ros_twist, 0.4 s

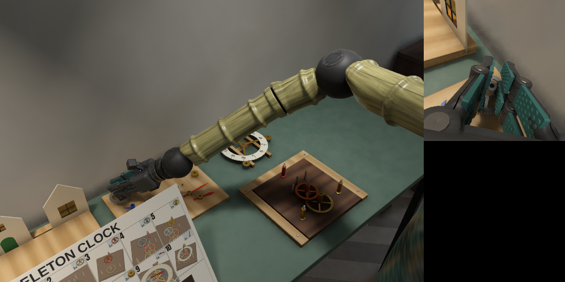R 919 187 67, 56 64 -53, 75 -66 0, 13. Base. Camera 79 381 918, 65 -41 -64, -56 -83 -3

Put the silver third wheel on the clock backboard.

twist: {linear: {x: -0.004, y: -0.009, z: 0.084}, angular: {x: 0.00, y: 0.00, z: 0.00}}
gripper: {position: 0.007}
cmd_vel: {linear: {x: 0.000, y: 0.000}, angular: {z: 0.000}}
